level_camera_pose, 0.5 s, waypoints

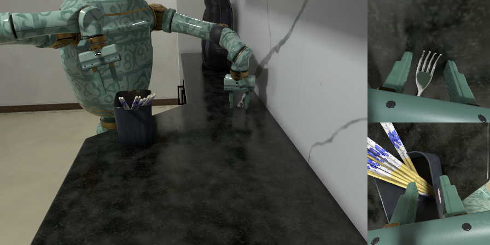R -230 300 946, 24 95 -21, -97 21 -14, 32. L 201 466 1206, 4 99 15, -96 0 27, 47. Camera 479, -1 40 91, 100 3 0
R443575486524595479403521486032 L550616552504599515404500527047

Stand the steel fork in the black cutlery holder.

R443575486523595479403521486032 L550616552505599515404501528013
